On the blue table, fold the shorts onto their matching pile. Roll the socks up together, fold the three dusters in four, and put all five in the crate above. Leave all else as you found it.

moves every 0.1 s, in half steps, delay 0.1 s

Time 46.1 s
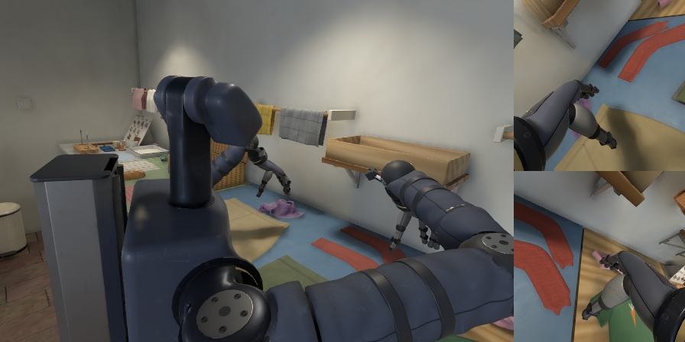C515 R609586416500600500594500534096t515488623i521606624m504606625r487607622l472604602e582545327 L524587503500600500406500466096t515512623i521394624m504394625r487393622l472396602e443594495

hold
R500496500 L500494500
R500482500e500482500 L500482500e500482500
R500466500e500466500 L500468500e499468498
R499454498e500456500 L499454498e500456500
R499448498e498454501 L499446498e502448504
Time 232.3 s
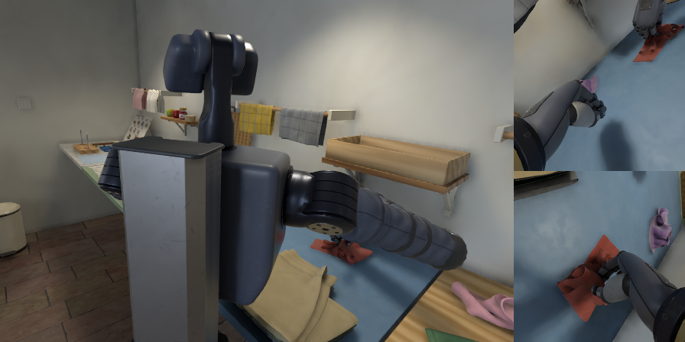C515 R589623479550586500428541556007t515534625i521556626m504556626r487550622l472552609e615577397 L507610508521597511416523452000t514454623i521447626m504450625r487449622l472447609e397578474

R502498499503500507500 L569508488504530490500t500501500
R502498499505500507500 L572508485501530487500t500500499
R501500497506500508500 L572508485500530485500
R502500499506500508500 L570510486500530485500
R502498499503502507500 L570510486503530486500t501496499m501501500
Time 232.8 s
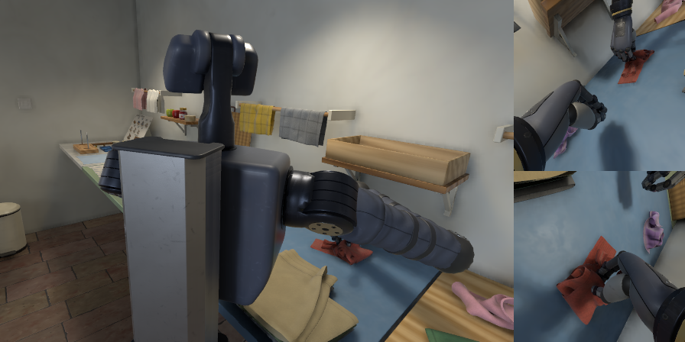C515 R590623479543590505425533558007t515534625i521556626m504556626r487550622l472552609e617576392 L529613504535594504408535481000t514459624i522451625m503450625r487449622l472447609e413579479

R502498499503502507500 L570512486503530486500
R502500499506500508500 L567514485501530487500
R502500499506500508500 L565514484501530487500
R502500499505500507500 L564514482503530486500
R502500499503500507500 L559516482503530486500
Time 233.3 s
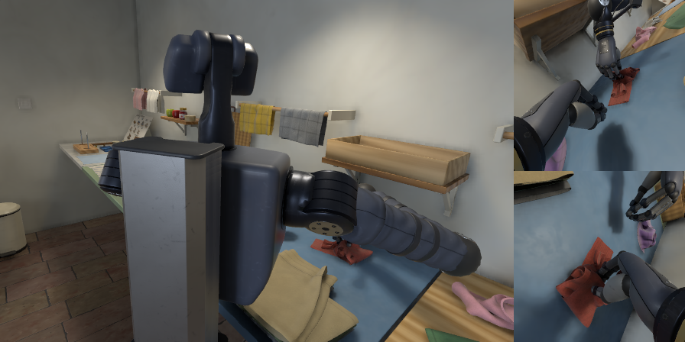C515 R590623479537593508424525559007t515534625i521556626m504556626r487550622l472552609e618576389 L548616499547588493412547508000t514459624i522451625m504450625r487449622l472447609e431586478

R502500499503500507500 L557516480501528487500
R501500497503500507500 L555516481501524487500
R501500497505500507500e505490487 L552518480500522489500
R501500497505502507500 L550518479499520492500t500496498i501498500
R502500499503500507500 L544518481497516493500
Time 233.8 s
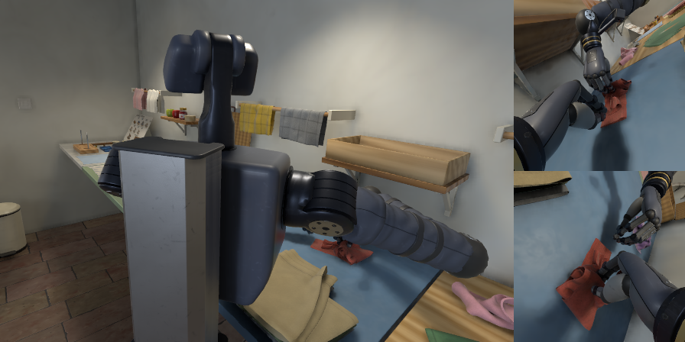C515 R590623479530595511422518561007t515534625i521556626m504556626r487550622l472552609e619574386 L564621493553583481422556527000t514459624i522451625m504450625r487449622l472447609e453591472

R500500500500500506500 L539516484497514493500t500497498e560486488
R502500499 L532514484500512494500e550478494
R500500500501500502500 L526510489500510496500e543478495
R499500498502500504500 L518508492498508496500e538480493
L515506494e528486495
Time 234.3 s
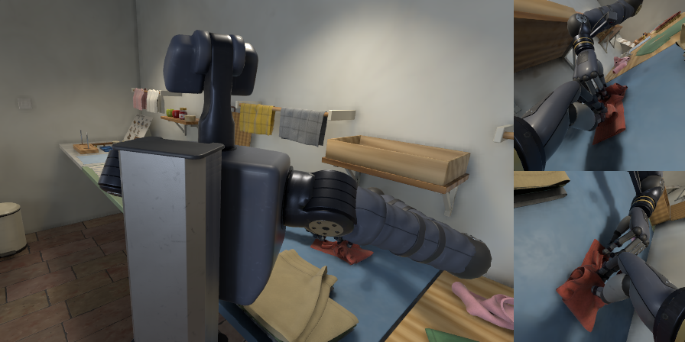C515 R590623479526596512422514561007t515534625i521556626m504556626r487550622l472552609e619574385 L572624489555579473429561534000t513460623i522451625m504450625r487449622l472447609e467587470

L507502497500502500500
R500500500
L498500501i500498500
Lt501496499
hold
hold
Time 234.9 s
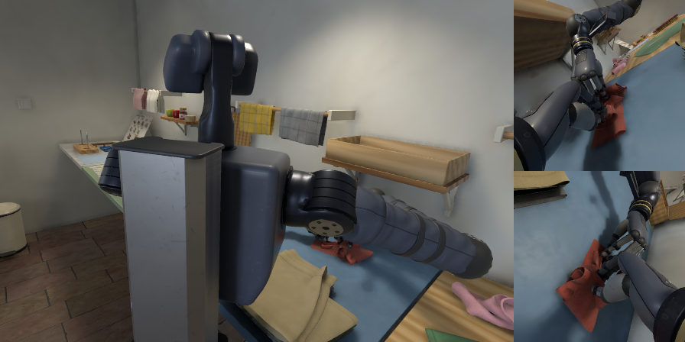C515 R590623479526596512422514561007t515534625i521556626m504556626r487550622l472552609e619574385 L573625489555579473429561535000t514460623i522451625m504450625r487449622l472447609e469585469

hold
L500502500
L502506499
L501508497i500499500r500504500l500504500
L501510497t502483494i499506497m500504498e503496501
L502510499t504471487i498512494m500507496e503492501
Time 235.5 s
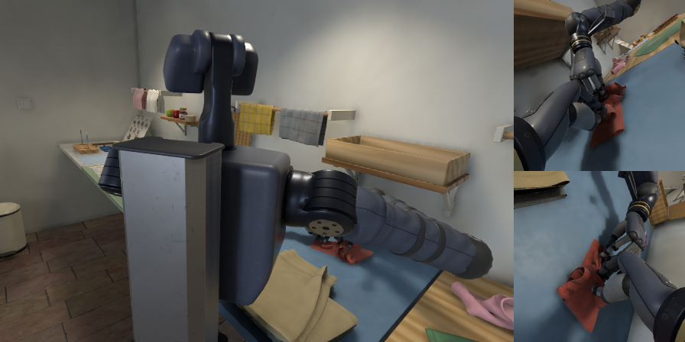C515 R590623479526596512422514561007t515534625i521556626m504556626r487550622l472552609e619574385 L574626489555579473429561535000t513459623i522452625m504451625r487452622l472450609e469585469

L503508501t505467484i498515492m500508495e506494498
L502508499e506498498
L501508497499500498500e506498498
L502508499t507475486
L502508499t508475487i500514493
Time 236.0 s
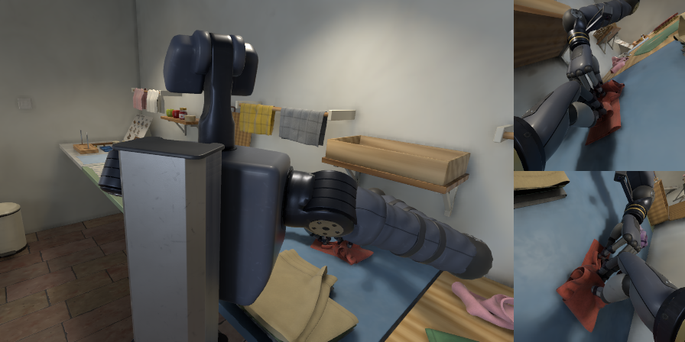C515 R590623479526596512422514561007t515534625i521556626m504556626r487550622l472552609e619574385 L574629489556579473429562534000t511451621i519453624m502448625r487453622l472451609e472584468

L502506499
L500504500
hold
Lt508475486
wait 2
R503500497500498494500
R507498495497496488500
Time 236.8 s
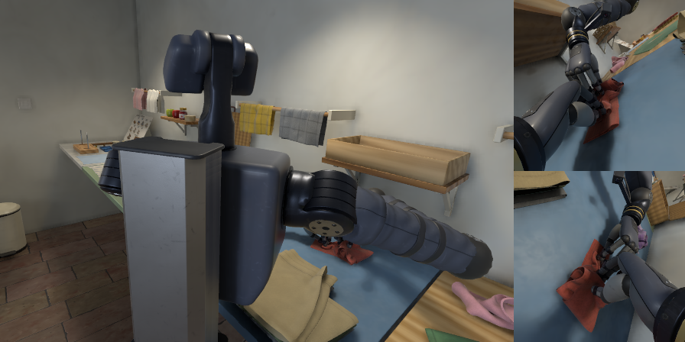C515 R590623479527596512422514561007t515534625i521556626m504556626r487550622l472552609e619573385 L574630488556579473429562534000t511450621i520453624m502448625r487453622l472451609e473584468

R510498494497496482500
R511500491495494478500
R512500488493494477500
R513500490493496477500
R513502490493498477500
